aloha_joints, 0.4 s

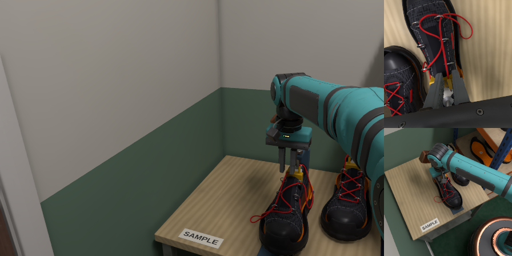R joints -38 4 94 0 82 29, 563 396 155, 0 0 -100, -16 99 0, 16. Camera -238 77 615, 73 58 -36, 61 -79 -7
[-0.668, 0.070, 1.635, -0.002, 1.431, 0.507, 0.14]

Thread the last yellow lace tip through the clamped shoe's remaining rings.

[-0.668, 0.070, 1.646, -0.003, 1.422, 0.514, 0.13]
